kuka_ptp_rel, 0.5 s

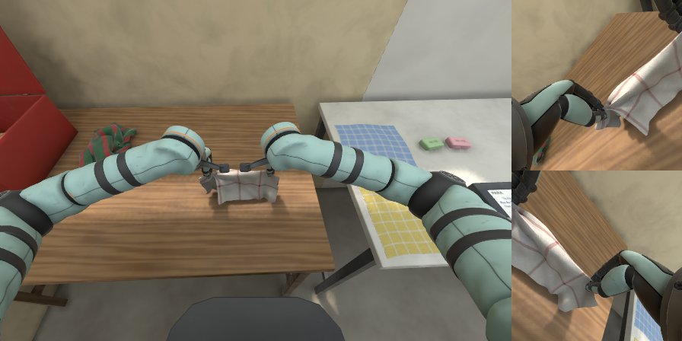R joints 63 32 -57 108 72 -114 109, 486 -38 912, -7 -1 -100, 100 5 -7, 0, tips 14 32 105, 14 45 104, 3 39 105. L joints 54 46 -51 118 73 -113 109, 477 133 913, -7 0 -100, -100 -6 7, 0, tips 13 -35 104, 17 -46 105, 3 -41 105. Torso joints 255. Base. Head 0 46. Camera 132 1 1374, 61 0 -79, 0 -100 0

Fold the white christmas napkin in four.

R: PTP_REL {A1 2.02, A2 -3.59, A3 1.41, A4 -14.75, A5 0.91, A6 7.87, A7 -11.80}
L: PTP_REL {A1 2.33, A2 -3.57, A3 0.68, A4 -14.04, A5 1.53, A6 6.48, A7 -10.96}
